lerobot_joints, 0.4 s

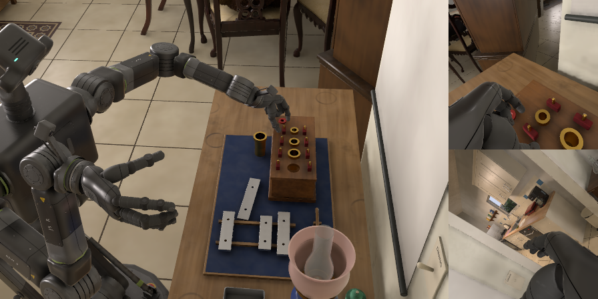R joints 75 6 -10 114 8 -97 106, 542 -139 629, 74 67 2, 67 -74 -7, 96, tips 15 -12 123, 21 106 124, 4 106 125, -13 107 122, -28 104 102. L joints 1 77 -1 100 36 -74 111, 447 607 155, 44 -3 -90, -7 -100 0, 33, tips 15 -14 125, 15 -80 126, 7 -44 70, -10 -41 61, -22 -40 56. Torso joints 301. Base. Camera 932 -575 1233, -38 62 -68, 87 48 -5
{"right_j1.pos": 74.6, "right_j2.pos": 6.0, "right_j3.pos": -10.2, "right_j4.pos": 114.0, "right_j5.pos": 7.9, "right_j6.pos": -96.6, "right_j7.pos": 106.4, "right_grip.pos": 100, "right_thumb_x.pos": 14.9, "right_thumb_y.pos": -12.0, "right_thumb_z.pos": 123.1, "right_index_x.pos": 21.1, "right_index_y.pos": 105.7, "right_index_z.pos": 124.2, "right_middle_x.pos": 3.9, "right_middle_y.pos": 106.3, "right_middle_z.pos": 125.3, "right_ring_x.pos": -12.5, "right_ring_y.pos": 106.7, "right_ring_z.pos": 121.6, "right_little_x.pos": -28.2, "right_little_y.pos": 104.4, "right_little_z.pos": 102.2, "left_j1.pos": 1.1, "left_j2.pos": 77.4, "left_j3.pos": -1.3, "left_j4.pos": 100.2, "left_j5.pos": 35.7, "left_j6.pos": -73.6, "left_j7.pos": 111.0, "left_grip.pos": 34, "left_thumb_x.pos": 15.2, "left_thumb_y.pos": -14.3, "left_thumb_z.pos": 124.8, "left_index_x.pos": 15.1, "left_index_y.pos": -79.7, "left_index_z.pos": 125.7, "left_middle_x.pos": 6.6, "left_middle_y.pos": -44.2, "left_middle_z.pos": 70.0, "left_ring_x.pos": -9.8, "left_ring_y.pos": -41.0, "left_ring_z.pos": 61.5, "left_little_x.pos": -21.8, "left_little_y.pos": -40.0, "left_little_z.pos": 55.6, "t1.pos": 301.3, "forward.pos": 0.0, "left.pos": 0.0, "turn_left.pos": 0.0}

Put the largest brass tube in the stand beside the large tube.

{"right_j1.pos": 74.8, "right_j2.pos": 5.9, "right_j3.pos": -10.3, "right_j4.pos": 113.9, "right_j5.pos": 7.9, "right_j6.pos": -96.6, "right_j7.pos": 106.4, "right_grip.pos": 100, "right_thumb_x.pos": 14.9, "right_thumb_y.pos": -12.0, "right_thumb_z.pos": 123.1, "right_index_x.pos": 21.1, "right_index_y.pos": 105.6, "right_index_z.pos": 124.3, "right_middle_x.pos": 3.9, "right_middle_y.pos": 106.3, "right_middle_z.pos": 125.3, "right_ring_x.pos": -12.6, "right_ring_y.pos": 106.7, "right_ring_z.pos": 121.6, "right_little_x.pos": -28.2, "right_little_y.pos": 104.3, "right_little_z.pos": 102.2, "left_j1.pos": -25.4, "left_j2.pos": 66.1, "left_j3.pos": 26.6, "left_j4.pos": 113.9, "left_j5.pos": 28.5, "left_j6.pos": -79.0, "left_j7.pos": 108.7, "left_grip.pos": 40, "left_thumb_x.pos": 14.7, "left_thumb_y.pos": -10.3, "left_thumb_z.pos": 124.5, "left_index_x.pos": 15.2, "left_index_y.pos": -83.0, "left_index_z.pos": 125.6, "left_middle_x.pos": 6.6, "left_middle_y.pos": -43.9, "left_middle_z.pos": 73.5, "left_ring_x.pos": -9.8, "left_ring_y.pos": -40.7, "left_ring_z.pos": 65.1, "left_little_x.pos": -21.7, "left_little_y.pos": -39.9, "left_little_z.pos": 58.5, "t1.pos": 300.9, "forward.pos": -0.1, "left.pos": 0.0, "turn_left.pos": 0.0}
